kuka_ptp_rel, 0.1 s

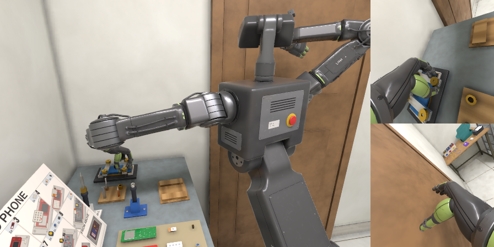R joints 34 144 30 141 -81 115 16, 216 -382 586, 82 -55 -14, -57 -80 -20, 96, tips 15 -12 123, 21 106 124, 4 106 125, -13 107 122, -28 104 102. L joints 59 78 -78 80 126 -58 -81, 420 437 59, 1 0 -100, -42 91 -1, 30, tips 14 -24 125, 24 -70 126, 7 -69 125, -10 -40 66, -22 -39 60. Torso joints 436. Base. Camera -529 609 578, 84 -45 -32, -48 -88 -2

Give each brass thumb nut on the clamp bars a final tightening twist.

R: PTP_REL {A1 0.05, A2 -0.02, A3 0.00, A4 0.01, A5 0.01, A6 0.02, A7 -0.02}
L: PTP_REL {A1 -0.50, A2 1.12, A3 -0.12, A4 1.80, A5 -0.35, A6 2.99, A7 3.39}
L: GRIP(28.8)
L: SET_thumb({thumb_x 0.8, thumb_y -1.5, thumb_z -0.1})
L: SET_index({index_x -1.0, index_y 1.5, index_z -0.1})
L: SET_middle({middle_x 0.0, middle_y 1.1, middle_z 0.0})
